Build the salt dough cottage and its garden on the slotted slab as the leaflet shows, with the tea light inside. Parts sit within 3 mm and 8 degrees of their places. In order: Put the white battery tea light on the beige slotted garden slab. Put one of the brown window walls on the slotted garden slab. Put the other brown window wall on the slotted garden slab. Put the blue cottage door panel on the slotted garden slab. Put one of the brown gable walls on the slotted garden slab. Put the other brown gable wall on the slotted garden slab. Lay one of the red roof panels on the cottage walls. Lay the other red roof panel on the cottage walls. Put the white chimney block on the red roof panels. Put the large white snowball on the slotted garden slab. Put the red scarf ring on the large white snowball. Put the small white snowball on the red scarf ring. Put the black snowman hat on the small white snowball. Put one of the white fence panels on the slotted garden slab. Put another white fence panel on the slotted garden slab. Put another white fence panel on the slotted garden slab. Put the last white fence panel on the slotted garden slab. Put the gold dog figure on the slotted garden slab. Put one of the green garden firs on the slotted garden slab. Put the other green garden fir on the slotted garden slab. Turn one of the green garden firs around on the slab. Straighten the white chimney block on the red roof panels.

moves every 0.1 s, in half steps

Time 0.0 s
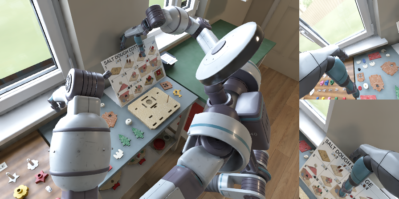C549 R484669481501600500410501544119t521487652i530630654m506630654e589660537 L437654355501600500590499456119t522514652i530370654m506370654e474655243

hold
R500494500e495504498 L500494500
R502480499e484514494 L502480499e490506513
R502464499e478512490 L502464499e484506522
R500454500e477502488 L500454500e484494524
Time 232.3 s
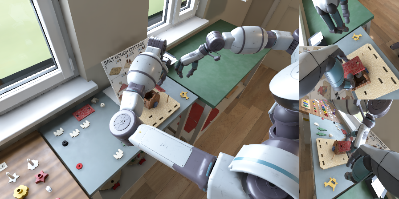C549 R563694461499600499400499497021t521537653i530578655m506579654e702631464 L519702447467587464441451436036t524472637i521387655m509444578e487665347

L492524496500504500500e496504493
L489512491
L496506495
hold
hold
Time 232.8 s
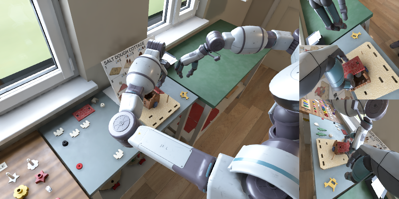C549 R562694461499600499400499497021t521537653i530578655m506579654e702631464 L518706447466587465440451437036t525472637i521387655m509444578e486666346

hold
hold
L497502500492496499500
L497506500484494500500
L497508500486496499500
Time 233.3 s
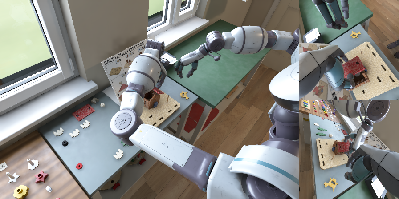C549 R562694461499600499400499497021t521537653i530578655m506579654e702631464 L517707446467585458441447439036t524472637i521387655m509444578e487665348

L499506498
L497504497
L496502495
hold
L496500498
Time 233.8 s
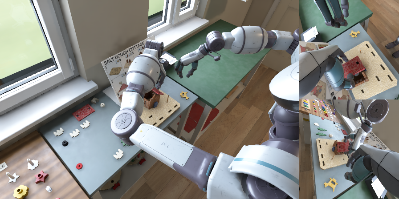C549 R562694461499600499400499497021t521537653i530578655m506579654e702631464 L517707445468584457441447440036t524472637i521387655m509444578e488665348

L500502500
L501504502
hold
L499500498
hold
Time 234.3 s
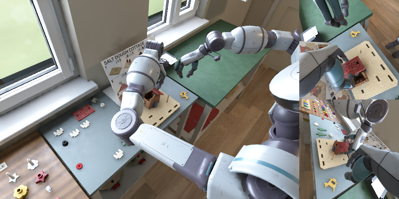C549 R562694461499600499400499497021t521537653i530578655m506579654e702631464 L517708445468584457441446440036t525472637i521388655m509444578e488665348

hold
L500502500
hold
L500500500
hold
hold
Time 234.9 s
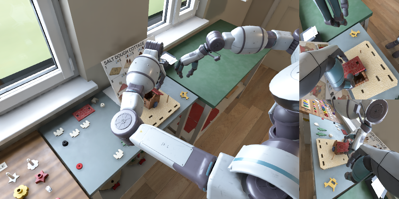C549 R562694461499600499400499497021t521537653i530578655m506579654e702631464 L517708445468584457441446440036t525472637i521388655m509444578e488666348

hold
L497502497
L495504497
L495504497
L497502497
hold
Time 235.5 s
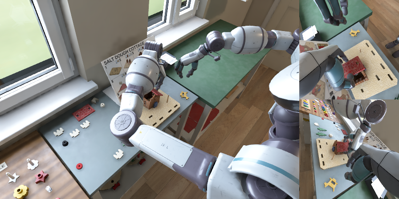C549 R562694461499600499400499497021t521537653i530578655m506579654e702631464 L516709445468584457441447440036t525472637i521387655m509444578e487666347

hold
L500500500
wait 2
Lt500499500i500503501
Lt500499500
Lt500499500i499503501
Lt500500499i499503501
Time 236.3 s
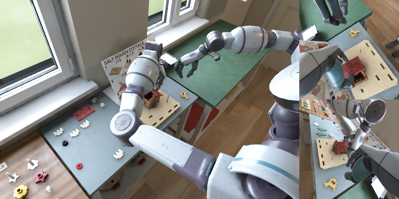C549 R562694461499600499400499497021t521537653i530578655m506579654e702631464 L516709445468584457441446440036t525472637i521387655m509444578e487666347

hold
hold
hold
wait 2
L497498497
L495496497
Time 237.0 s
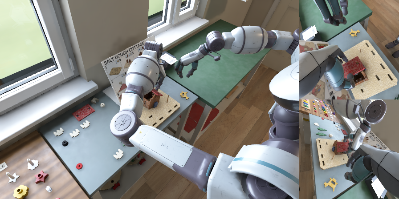C549 R562694461499600499400499497021t521537653i530578655m506579654e702631464 L516709445468584457441447440036t525473636i520387656m509444578e487666347

L498490501
L505484506500498500500i501500501
L510474512i502500501
L505464512503494500500i502498500e492460506
L477452498508484501500i503493499e468446477
